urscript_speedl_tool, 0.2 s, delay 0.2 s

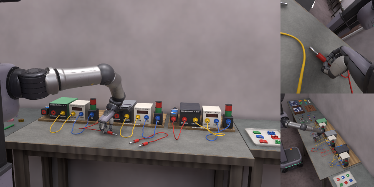R -162 469 1371, 0 100 0, -66 0 -75, 0, tips 14 31 90, 16 43 91, 6 37 53, -9 36 47. Base. Camera 469, 0 19 98, 100 -1 0

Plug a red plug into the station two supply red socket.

speedl(in_tool([0.003, -0.009, -0.105, 0.01, 0.00, -1.57]), a=5)
rq_move(254)
set_thumb([0.000, 0.000, 0.000])
set_index([0.000, 0.000, 0.000])
set_middle([0.000, 0.000, 0.000])
set_ring([0.000, 0.000, 0.000])
set_base([0.000, 0.000, 0.00])
